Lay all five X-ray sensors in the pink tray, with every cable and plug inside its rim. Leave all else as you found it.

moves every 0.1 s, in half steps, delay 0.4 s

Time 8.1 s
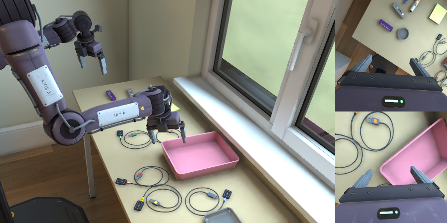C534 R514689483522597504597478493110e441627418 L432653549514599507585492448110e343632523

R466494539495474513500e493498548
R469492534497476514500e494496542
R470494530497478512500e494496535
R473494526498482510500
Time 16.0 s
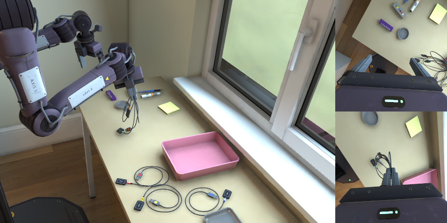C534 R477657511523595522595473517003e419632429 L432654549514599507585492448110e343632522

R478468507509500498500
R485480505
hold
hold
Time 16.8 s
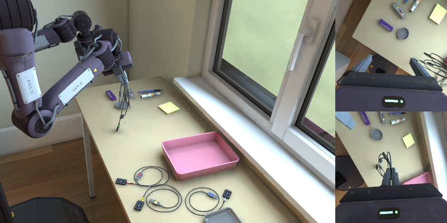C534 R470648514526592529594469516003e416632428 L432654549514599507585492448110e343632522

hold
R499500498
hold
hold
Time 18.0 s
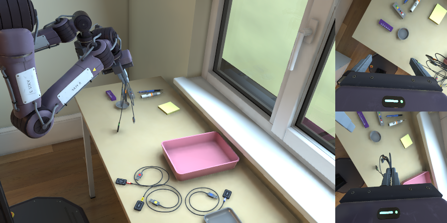C534 R471641514529589535594467507003e414632427 L432654549514599507585492448110e343632522

R523480489513526507500
R526492488510528509500
R530498485508528508500
R535500482509528506500
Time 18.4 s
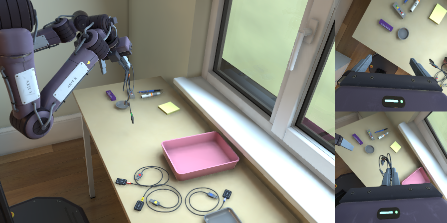C534 R474627512536583543593468483003e415632427 L432654549514599507585492448110e343632522

R540500479509528506500
R544498478507528506500
R549498477507528506500
R553498476507530504500
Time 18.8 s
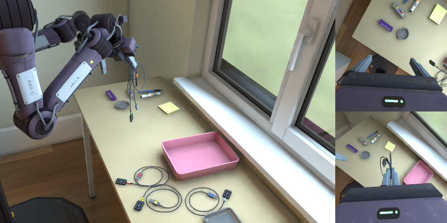C534 R482627509541582540588476459003e418632426 L432654549514599507585492448110e343632522

R556498472507530504500
R561498469505530503500
R565498468505528503500
R569498467504530501500
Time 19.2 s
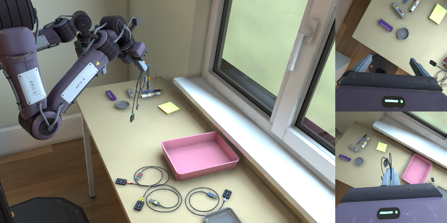C534 R492627505544582536580482442003e422632426 L432654549514599507585492448110e343632522

R574498466504530501500
R577498463506530501500
R577498463506530501500
R574496464506530501500
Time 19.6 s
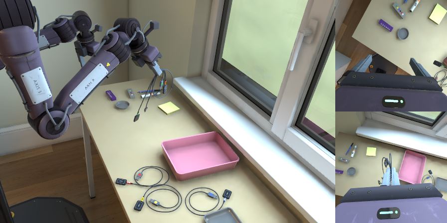C534 R506627498549582528565487425003e429631426 L432654549514599507585492448110e343632522

R569496467508528502500
R563498470510528502500
R558498471512528503500
R556498472512528503500
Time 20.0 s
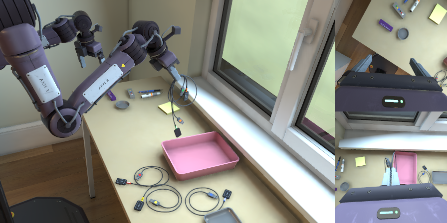C534 R524627490553582520547491412003e438628427 L432654549514599507585492448110e343632522

R551496475512528503500
R547498476512528503500
R542508479511526505500
R537524482511526507500
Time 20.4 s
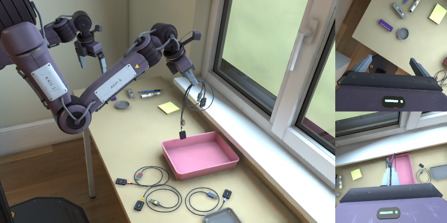C534 R538627484555582516527500404003e444626429 L432653549514599507585492448110e343632522

R532552485507528514500
R528574486505528522500
R523578489505528522500
R516574492504530519500
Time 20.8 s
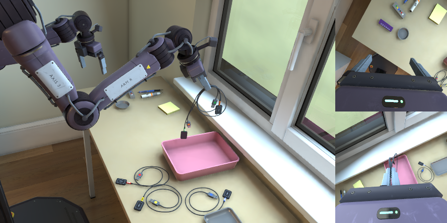C534 R549631479553584511504511401003e449624430 L432653549514599507585492448110e343632522

R508568494504530517500
R501564496506530516500
R494564501506530516500
R489564502505528515500
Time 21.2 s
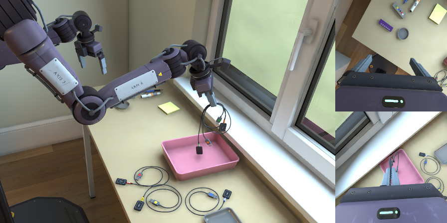C534 R554647477541591504483512402003e454621434 L432654549514599507585492448110e343632522

R484566498505516512500
R476568488507506506500
R462568462506500501500
R451564439504498501500
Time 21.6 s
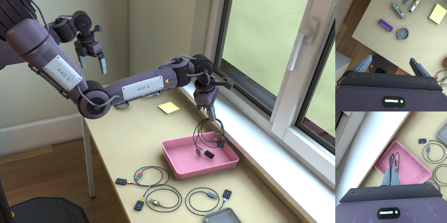C534 R553663477529596501458513410003e455618438 L432653549514599507585492448110e343631522

R447564428503500507500
R448568432501500513500
R454574444499500514500
R463576456497500514529
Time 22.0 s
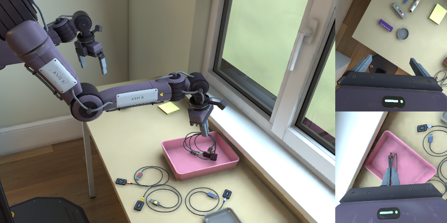C534 R545678468526596504458515411003e446624436 L432653549514599507585492448110e343632522

R472568471497500512500
R479552483498500508500
R488526491
R495506497
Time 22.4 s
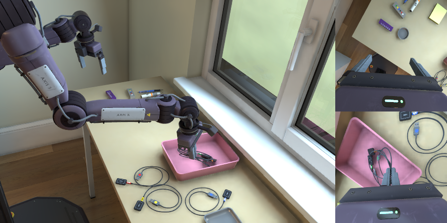C534 R536695456516599504457510411003e440627434 L432654549513599507585492448110e343632522

hold
hold
hold
hold
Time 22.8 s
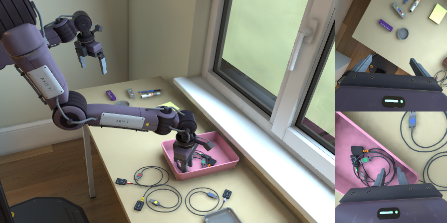C534 R534700455514599503456509411032e440627433 L432653549514599507585492448110e343632522

hold
hold
R500496502
hold
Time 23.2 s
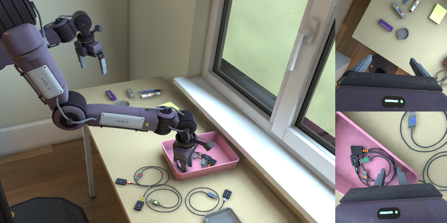C534 R534700455514599503456509411032e440627433 L432654549514599507585492448110e343632522

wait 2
R496468499500500502500
R495438497499500504500
R499422479497498503500
R504426458495494503500
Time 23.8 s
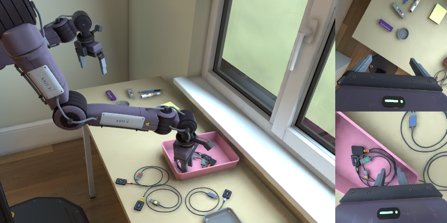C534 R534700455513599503456509411032e440627434 L432654549514599507585492448110e343632522

R508454430495490503500
R512486406496490507500
R514500397496490509500
R514502397498490508500
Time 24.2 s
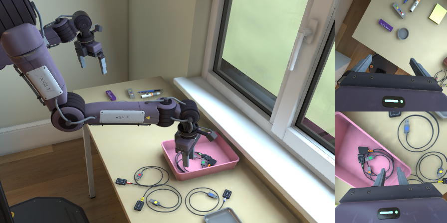C534 R535685450512599501458506409032e440628431 L432653549514599507585492448110e343632522

R512508398498490508500
R511514404500490510500
R509516420500490508500
R505516444499494504500
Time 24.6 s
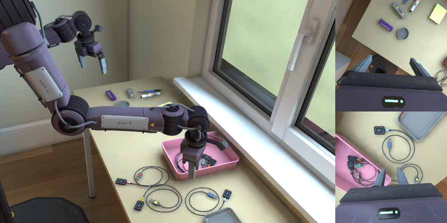C534 R538684429506600500465502406032e444626426 L432653549513599507585492448110e343632522

R501508471
R498500491
hold
hold
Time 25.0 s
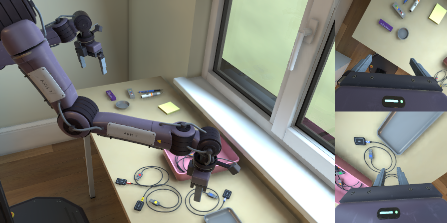C534 R540688411500600500471500404032e451623420 L432653549514599507585492448110e343632522

R498518501
R498540501500498500500
R498554501
R498556500
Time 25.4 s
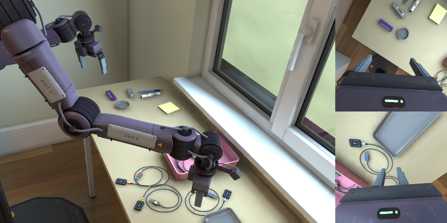C534 R540689410500600499471499404032e451623420 L432653549514599507585492448110e343632522

R498546500
R498530501
R498512501
hold
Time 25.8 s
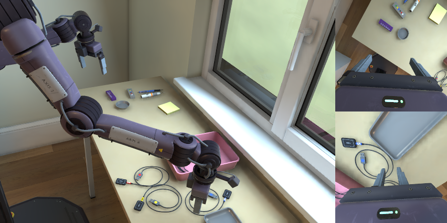C534 R541700410500600500472499404032e453621419 L432653549513599507585492448110e343632522

hold
R496498501500500500468
hold
hold
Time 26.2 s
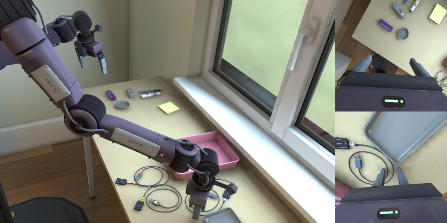C534 R541704410500600500472500404032e455620419 L432653549513599507585492448110e343632522

hold
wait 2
R499498498
hold
hold
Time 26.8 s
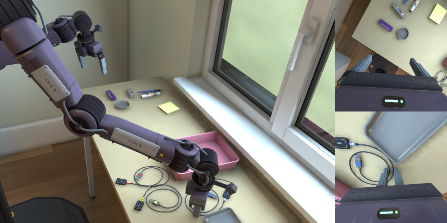C534 R540704411500600500472500404002e455620419 L432653549514599507585492448110e343632522

hold
R500468502
R504438507500502498500
R514418520
R521412532
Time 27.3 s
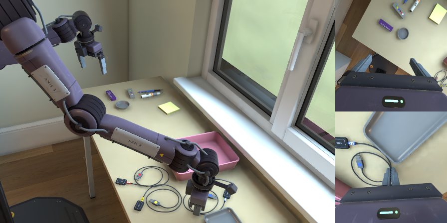C534 R540704410500600500472500404002e455620419 L432653549514599507585492448110e343632522

R533410543494500490500
R539418550490500481500
R534434547491500479500
R527448535492500482500
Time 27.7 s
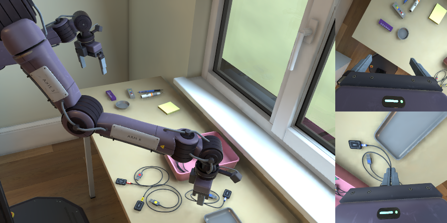C534 R544688414501600500471500404002e454621421 L432653549514599507585492448110e343632522

R514470520496500489500
hold
hold
hold
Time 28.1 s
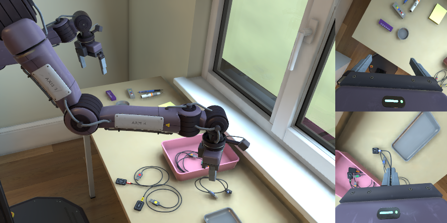C534 R552674424514599493471497404002e453621422 L432653549514599507585492448110e343632522

hold
hold
R496468501495500497500
R498438501491502494500
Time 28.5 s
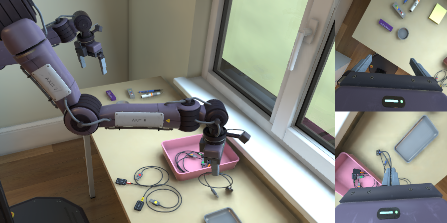C534 R552673424516598493471498404002e453621422 L432653549513599507585492448110e343632522

R496414507491504486500
R493404519495504476500
R490416533500504475500
R490436543506504477500
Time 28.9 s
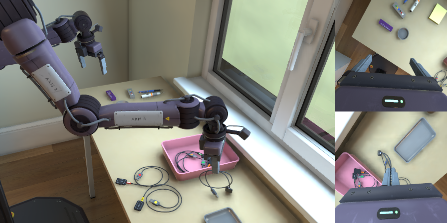C534 R553664425520597488470495405002e452622420 L432653549513599507585492448110e343632522

R490466557506502483500
R490488569507502489500
R486498583510504492500
R484498593512502495500
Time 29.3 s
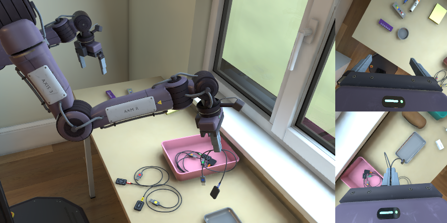C534 R551649431535593488467500406002e448624418 L432653549514599507585492448110e343632522

R483496597513502497500
R482500594515502499500
R484516585511502505500
R487536573508502510500
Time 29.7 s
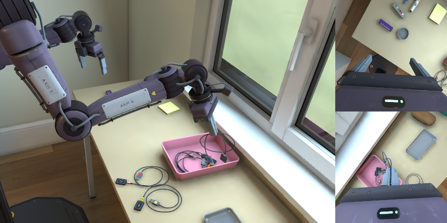C534 R549648451541591494465510407002e446625420 L432653549513599507585492448110e343632522

R488560559505504515500
R489578547504506519500
R491578529505504514500
R487570509507504506500
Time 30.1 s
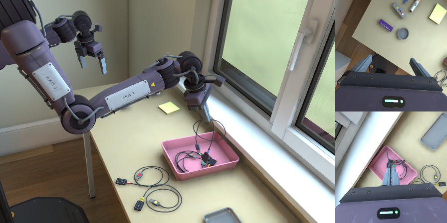C534 R546652467537593500463515408002e447624428 L432653549514599507585492448110e343632522

R479564476507502504500
R469564449505500505500e464518485
R464568434502500511500
R467570432500500516500
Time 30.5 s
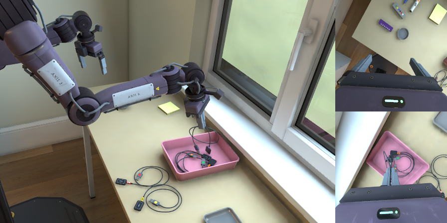C534 R544669474527596502458514410002e447624435 L432654549513599507585492448110e343632522

R470576444500500516500
R477576458497500512530
R482564471
R488546483499500504500
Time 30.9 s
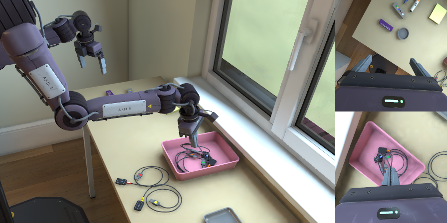C534 R537686460518598504457512411002e440627433 L432653549514599507585492448110e343631522

R492526492
hold
hold
hold
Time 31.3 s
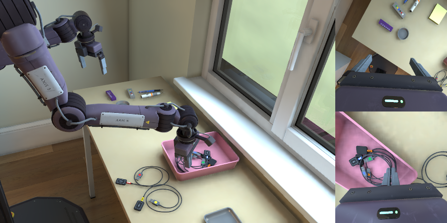C534 R534699454512599503456508410014e440627432 L432653549514599507585492448110e343632522

hold
hold
R498466500500502502500
R497434495497502505500
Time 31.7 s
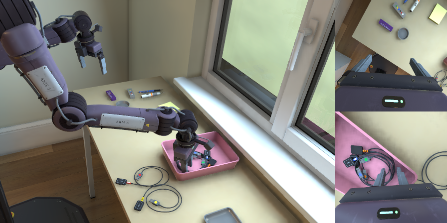C534 R534699454513599503456508410032e440627432 L432654549514599507585492448110e343632522

R483428475496502507500
R464442452496502507500
R446476432498500510500
R438506422499500512500
R447518430500500510500
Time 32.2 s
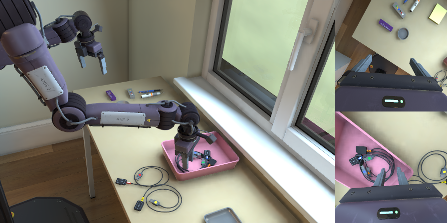C534 R533689452509600501455505411032e439628431 L432654549513599507585492448110e343631522

R461514448498500508500
R477506474
hold
R496498499
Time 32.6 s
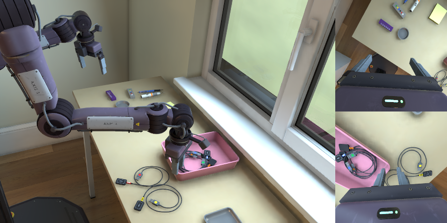C534 R521687437502600500455502411032e430631427 L432653549514599507585492448110e343632522

hold
R498498500
hold
R496510501500500500495
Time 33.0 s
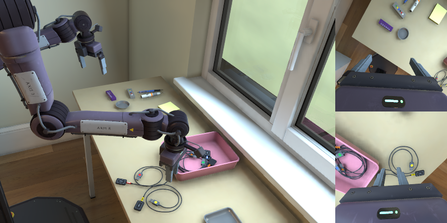C534 R519688433500600500455500411032e428631426 L432653549514599507585492448110e343632522

R493530503500496500500
R491548502500492500500
R493558503500492500500
R496552501500494500500
R496538499
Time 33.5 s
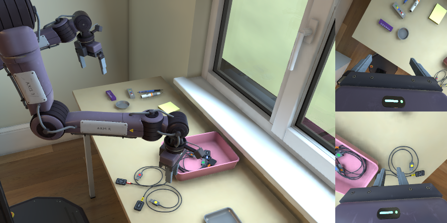C534 R518692433500600500456500410032e428631426 L432653549514599507585492448110e343632522

R498522500
R498508500
hold
hold
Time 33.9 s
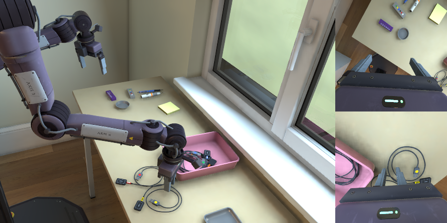C534 R518703434500600500460499408027e429631426 L432653549514599507585492448110e343632522

R498500501500500500473
hold
hold
hold
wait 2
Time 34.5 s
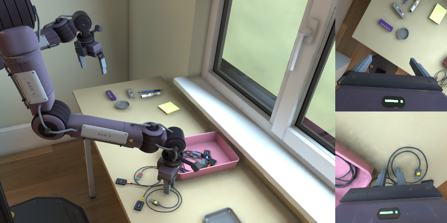C534 R518704434500600500460500408027e429631426 L432653549514599507585492448110e343632522

hold
hold
hold
hold
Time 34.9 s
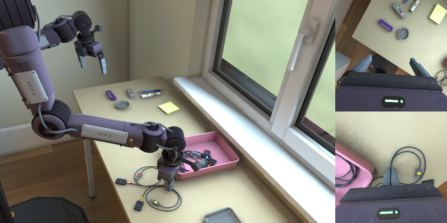C534 R518704434500600500460500408002e429631426 L432653549514599507585492448110e343632522

R497466497
R495432497
R488406497499500498500
R480398497497500495500
R480402499495500486500
R480416499491500477500
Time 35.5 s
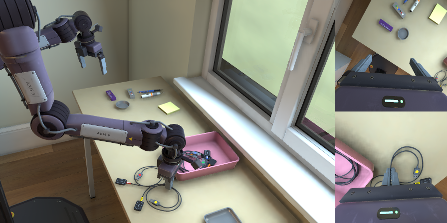C534 R517697433500600500460500408002e427631426 L432654549513599507585492448110e343632522

R482436500491500477500
R484450500494500482500
R487456501495498485500
R490460500495498486500
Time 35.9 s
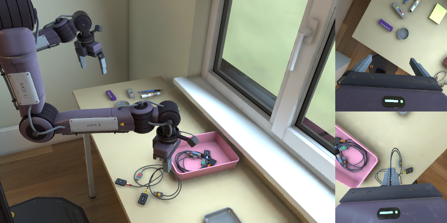C534 R513677433511599495460500408002e419632421 L432654549513599507585492448110e343632522

R492474500
hold
hold
hold
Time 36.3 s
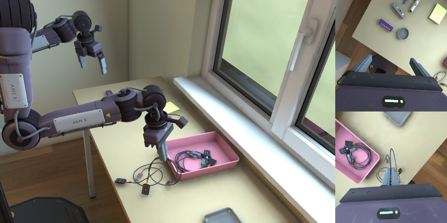C534 R511666433524597491461501408002e413631413 L432653549513599507585492448110e343632522

hold
hold
hold
hold
